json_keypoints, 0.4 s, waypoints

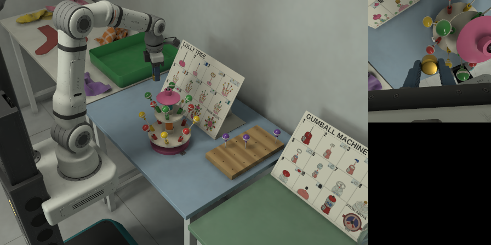R 484 89 280, 0 1 -100, -39 -92 -1, 31. Base. Camera -301 -1086 1191, 48 60 -64, 78 -62 0
{"arm": {"points": [483.5, 88.2, 400.0, 493.6, 112.6, 280.1, 473.7, 65.5, 279.8]}, "base": [0.0, 0.0, 0.000]}

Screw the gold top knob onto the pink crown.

{"arm": {"points": [462.3, 19.6, 444.0, 469.9, 39.3, 323.9, 453.7, -0.1, 324.0]}, "base": [-0.4, 0.0, 0.000]}
